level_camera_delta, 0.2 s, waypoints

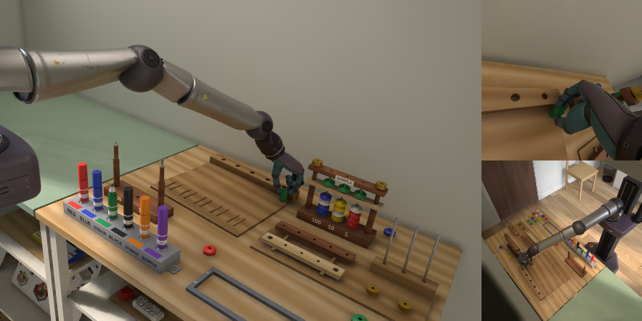R 193 569 1055, 0 100 -1, 97 0 25, 15, tips 15 32 123, 24 61 125, 6 62 124, -10 40 65, -21 39 59. Base. Camera 616, 5 42 91, 99 -11 0

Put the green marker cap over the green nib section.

R500500500500500500485t504531486i497483493m499485493r500500497l501500498 B500500500
